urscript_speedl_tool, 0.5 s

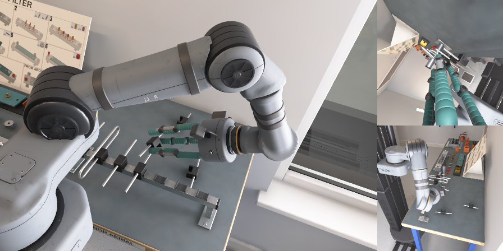R -11 592 552, -83 46 32, 36 88 -32, 37. Base. Camera 1586, 8 69 72, 99 -11 0

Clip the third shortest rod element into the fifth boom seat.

speedl(in_tool([-0.102, 0.085, -0.061, 0.13, 0.00, -0.33]), a=5)
rq_move(255)
set_base([0.000, 0.000, 0.000])
